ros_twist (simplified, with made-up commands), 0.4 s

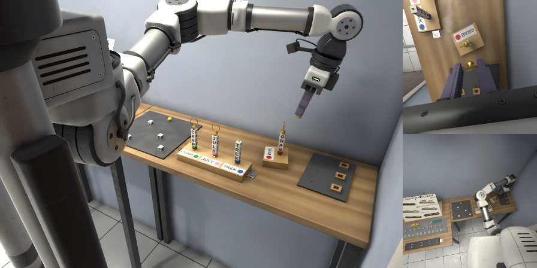R 746 -149 980, -6 23 -97, 98 22 -1, 24. Base. Camera 50 -386 1323, 66 54 -52, 63 -77 -1

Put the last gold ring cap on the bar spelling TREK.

twist: {linear: {x: -0.102, y: 0.084, z: 0.010}, angular: {x: 0.02, y: -0.01, z: 1.79}}
gripper: {position: 0.000}
cmd_vel: {linear: {x: 0.000, y: 0.000}, angular: {z: 0.000}}
